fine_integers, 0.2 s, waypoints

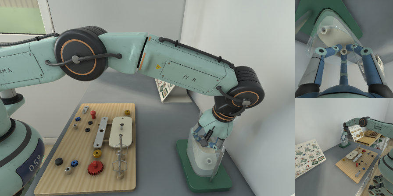R 687 -31 108, 0 32 -95, -29 91 30, 13, tips 0 -14 146, 12 7 146, -13 7 146. Base. Camera 442 -410 492, 9 86 -49, 100 -8 4
68670,-3083,10755,-4384,30203,4881,1254,0,-1368,14645,1202,727,14610,-1313,741,14602,0,0,0

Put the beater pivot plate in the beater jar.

68745,-3071,11003,-4392,30154,4847,16,0,-220,14048,-9,-207,13813,-66,-60,13902,-24,-2,0
